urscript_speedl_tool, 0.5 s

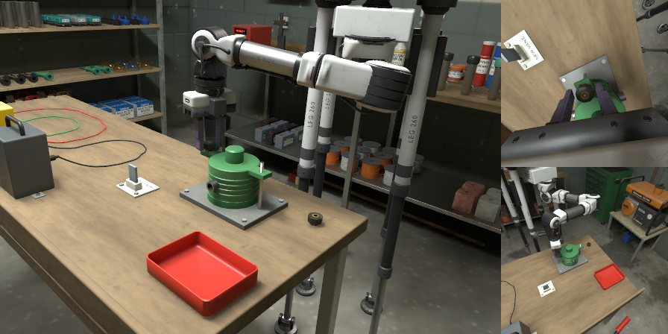R -80 331 894, 0 100 0, 81 0 58, 41. Base. Camera 455, 2 40 92, 100 -5 0

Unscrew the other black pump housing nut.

speedl(in_tool([-0.001, 0.000, 0.000, 0.00, 0.00, 2.08]), a=5)
rq_move(160)
set_base([0.000, 0.000, 0.000])
